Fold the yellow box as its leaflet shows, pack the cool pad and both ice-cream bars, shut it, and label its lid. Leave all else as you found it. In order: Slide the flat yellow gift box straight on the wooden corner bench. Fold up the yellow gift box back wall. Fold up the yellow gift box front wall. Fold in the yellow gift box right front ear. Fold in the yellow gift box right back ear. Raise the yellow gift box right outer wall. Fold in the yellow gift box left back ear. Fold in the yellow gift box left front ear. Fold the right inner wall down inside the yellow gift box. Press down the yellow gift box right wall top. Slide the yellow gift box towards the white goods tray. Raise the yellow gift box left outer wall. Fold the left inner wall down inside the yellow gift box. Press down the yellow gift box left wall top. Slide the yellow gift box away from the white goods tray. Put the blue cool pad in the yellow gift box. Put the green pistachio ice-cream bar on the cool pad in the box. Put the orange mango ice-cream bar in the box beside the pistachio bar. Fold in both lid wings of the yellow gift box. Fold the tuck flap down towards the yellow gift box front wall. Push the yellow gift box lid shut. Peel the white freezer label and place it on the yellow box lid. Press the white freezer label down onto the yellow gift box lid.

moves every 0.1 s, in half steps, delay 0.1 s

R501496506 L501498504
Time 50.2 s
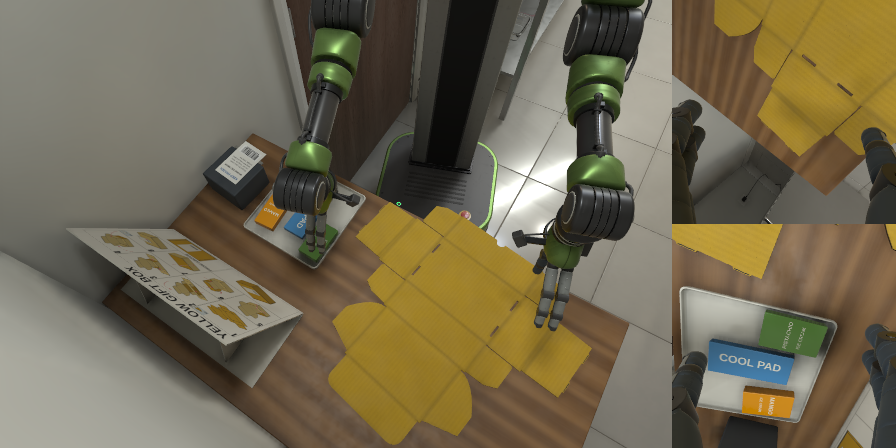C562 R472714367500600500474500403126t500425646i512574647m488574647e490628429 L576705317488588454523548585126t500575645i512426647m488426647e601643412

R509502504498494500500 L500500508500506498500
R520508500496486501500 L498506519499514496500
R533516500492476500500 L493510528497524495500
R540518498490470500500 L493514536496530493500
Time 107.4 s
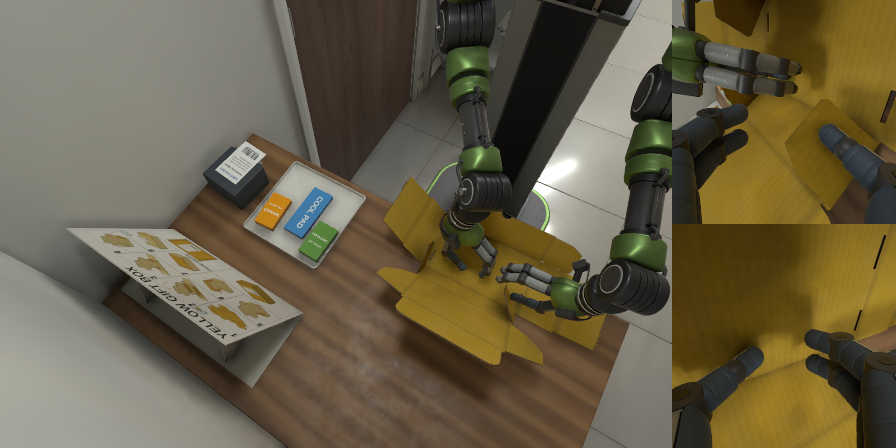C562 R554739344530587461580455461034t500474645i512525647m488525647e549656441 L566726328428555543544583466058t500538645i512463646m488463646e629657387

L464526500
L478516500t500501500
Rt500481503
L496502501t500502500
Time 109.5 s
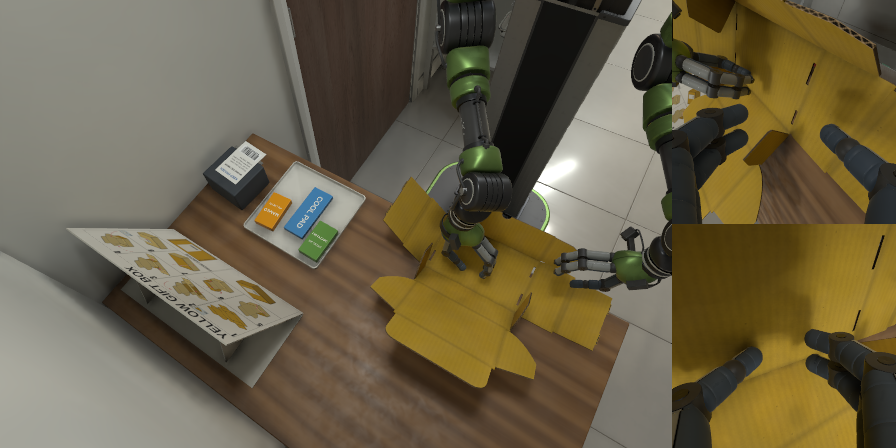C562 R554738344530587461580455462035t500473645i512525647m488525647e549656441 L603725335425566510563575481059t500539645i512463646m488463646e640661417

L551532567498474494500
L524532564499486498500
L495522554499494503500
L468508539501500504500
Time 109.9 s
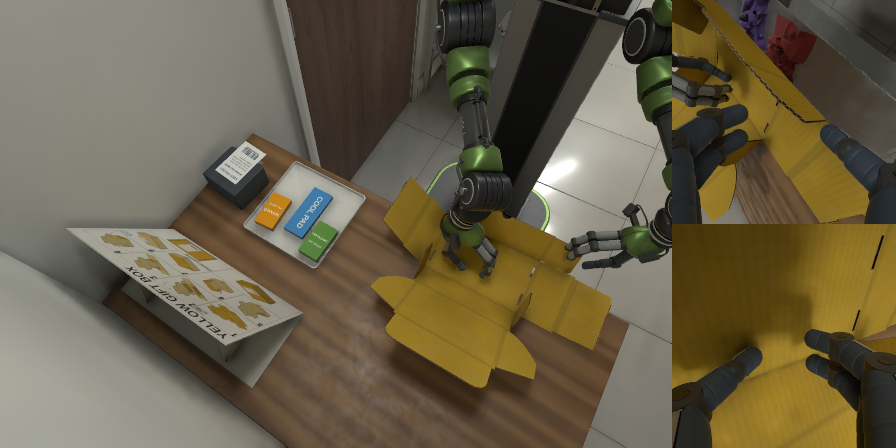C562 R554738344530587461580454462035t500473646i512525647m488525647e549656441 L609730346425567501566574488059t500539645i512463646m488463646e640659431

L454494514500508507500
L452482487500516507500
L451474468501522509500
L450474462501530509500
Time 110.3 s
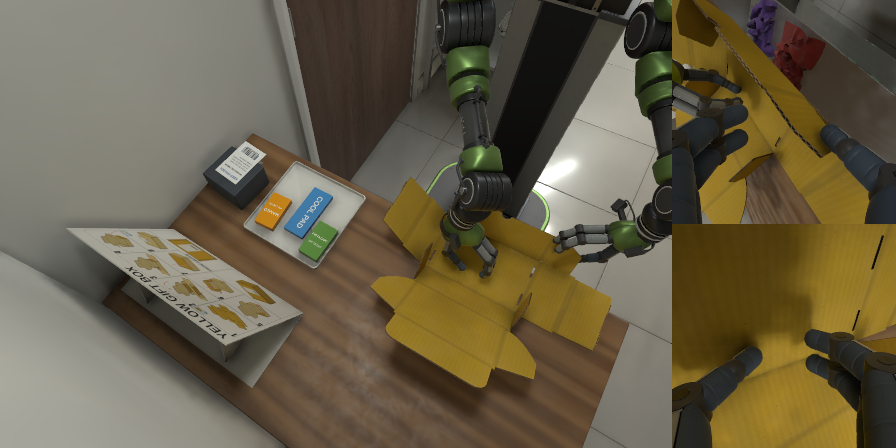C562 R554738344530587461580454462035t500473646i512525647m488525647e549656441 L602728346423564506562577484060t500540645i512463646m488463646e641660429

L443478469502534511500
Rt500481502 L436486481502536511500
L431494494502538511500
L431502508503538508500t500498501
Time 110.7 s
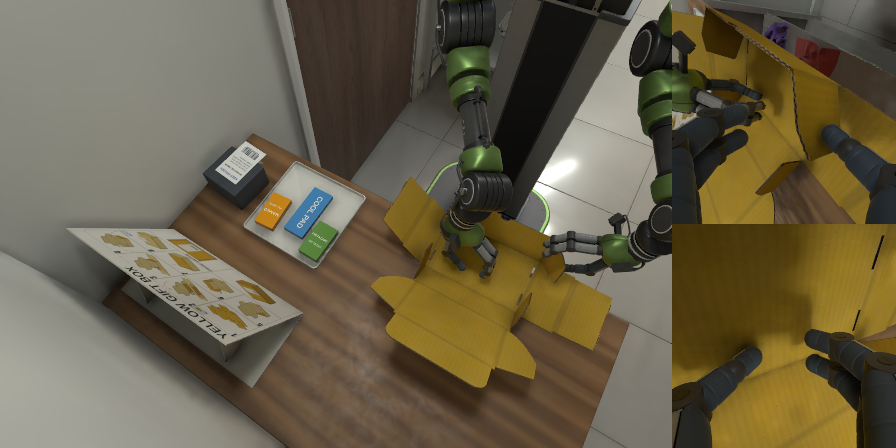C562 R554738344530587461580455461035t500473646i512525647m488525647e549656441 L592725342423559522553580473060t500540645i512463646m488463646e641661418

L435508525503536508500
L442512539503532508500
L453516551503526508500
L467520561503518505500
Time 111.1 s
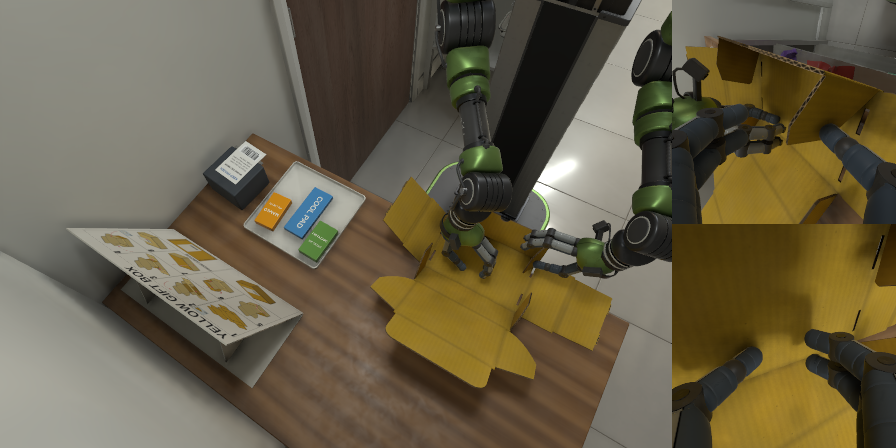C562 R554738344530587461580455461035t500473646i512525647m488525647e549656441 L583727348426555538544583465059t500539646i512463646m488463646e640661413

L478522561
L489520551
L494514533
Lt500500499
